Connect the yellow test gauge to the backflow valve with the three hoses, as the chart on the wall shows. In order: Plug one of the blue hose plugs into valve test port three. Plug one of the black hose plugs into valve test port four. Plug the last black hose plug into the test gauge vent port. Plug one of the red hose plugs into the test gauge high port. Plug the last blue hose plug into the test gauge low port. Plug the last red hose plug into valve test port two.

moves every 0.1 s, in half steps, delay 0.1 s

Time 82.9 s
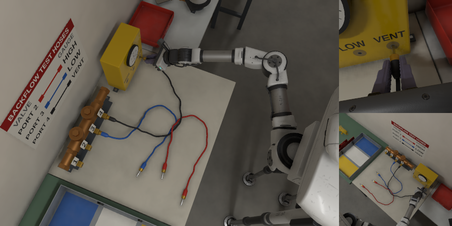C569 R480806438427561530538500592016e607748396

hold
R493500502
R486500504
R483500507
R480500508
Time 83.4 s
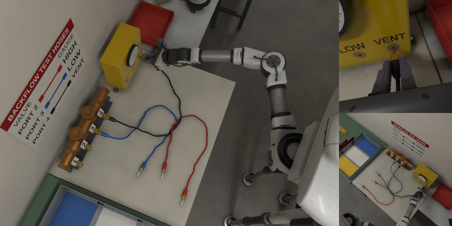C569 R478806439427561530538500592016e605748396

R478500510
R479500508
R474500510502500501500
R468502513
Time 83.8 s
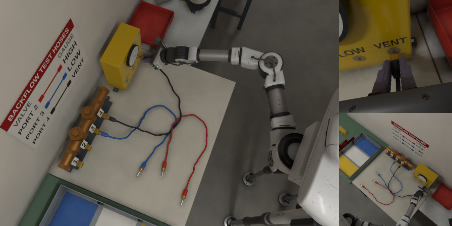C569 R476806440428563530538500592016e602749396

R468502513
R471502512
R473500512
R475500511
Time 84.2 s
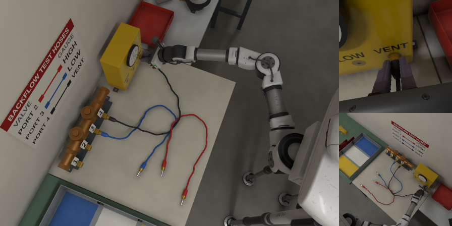C569 R475806440428563529538500593016e600750396

R483500507
R493500502
R498500499
R501500498
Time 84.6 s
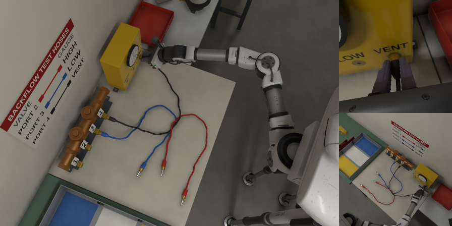C569 R475806440428562530538500592016e601749396

hold
hold
R501500498499500502520
hold
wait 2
